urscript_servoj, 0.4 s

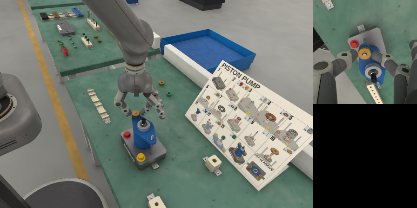R joints 56 23 41 127 -36 44 23, 450 -138 158, 0 0 -100, 85 -53 0, 29, tips 0 -27 176, 30 98 175, 0 25 178, -30 95 176. Torso joints 842. Base. Camera 150 -566 665, 51 54 -67, 77 -64 6
servoj([0.9742, 0.3929, 0.7111, 2.2244, -0.6263, 0.7611, 0.4097])
rq_move(207)
set_thumb([0.000, -0.027, 0.176])
set_index([0.030, 0.098, 0.175])
set_middle([0.000, 0.025, 0.178])
set_ring([-0.030, 0.095, 0.176])
set_torso([0.842])
set_base([0.000, 0.000, 0.0000])

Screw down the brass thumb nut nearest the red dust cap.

servoj([1.1161, 0.4549, 0.8791, 2.2255, -0.7695, 0.8005, -0.3397])
rq_move(202)
set_thumb([0.000, -0.029, 0.176])
set_index([0.030, 0.114, 0.165])
set_middle([0.000, 0.026, 0.178])
set_ring([-0.030, 0.112, 0.167])
set_base([0.000, 0.000, 0.0003])
